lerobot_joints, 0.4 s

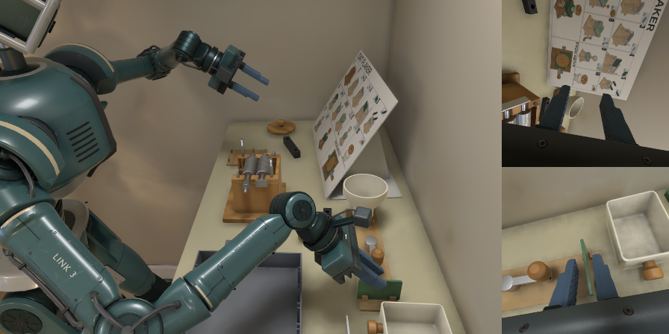R joints 46 36 -45 89 -159 72 48, 643 -270 65, 69 -14 -71, -20 -98 0, 20. L joints 63 64 -48 133 -131 75 142, 493 216 259, 81 -17 -56, 55 -11 83, 40. Torso joints 411. Base. Camera 420 -754 618, 3 85 -52, 99 -8 -8
{"right_j1.pos": 46.4, "right_j2.pos": 35.5, "right_j3.pos": -44.9, "right_j4.pos": 89.0, "right_j5.pos": -158.6, "right_j6.pos": 71.6, "right_j7.pos": 48.5, "right_grip.pos": 18, "left_j1.pos": 62.8, "left_j2.pos": 63.6, "left_j3.pos": -48.2, "left_j4.pos": 133.2, "left_j5.pos": -131.0, "left_j6.pos": 74.6, "left_j7.pos": 141.7, "left_grip.pos": 36, "t1.pos": 411.0, "forward.pos": 0.0, "left.pos": 0.0, "turn_left.pos": 0.0}

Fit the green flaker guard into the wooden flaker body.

{"right_j1.pos": 46.1, "right_j2.pos": 34.7, "right_j3.pos": -45.3, "right_j4.pos": 86.3, "right_j5.pos": -159.3, "right_j6.pos": 69.2, "right_j7.pos": 48.3, "right_grip.pos": 18, "left_j1.pos": 62.8, "left_j2.pos": 63.6, "left_j3.pos": -48.2, "left_j4.pos": 133.2, "left_j5.pos": -131.0, "left_j6.pos": 74.6, "left_j7.pos": 141.7, "left_grip.pos": 36, "t1.pos": 411.0, "forward.pos": -0.1, "left.pos": -0.2, "turn_left.pos": 0.0}
